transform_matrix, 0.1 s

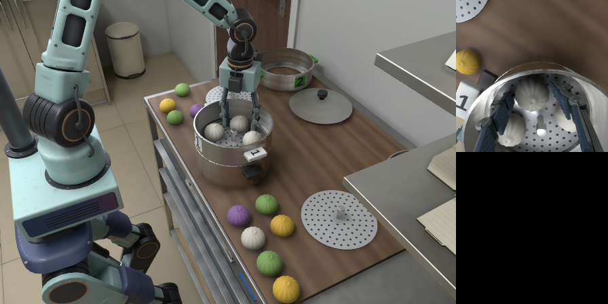R 471 22 124, 0 0 -100, 71 -70 0, 68. Base. Camera 71 -755 789, 32 68 -67, 90 -43 -1
matrix: 0.702 0.712 0.000 0.471 0.712 -0.702 0.003 0.022 0.002 -0.002 -1.000 0.124; gripper: 0.068
base: 0.000 0.000 0.000

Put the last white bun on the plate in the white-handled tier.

matrix: 0.702 0.712 0.000 0.470 0.712 -0.702 0.003 0.019 0.002 -0.002 -1.000 0.145
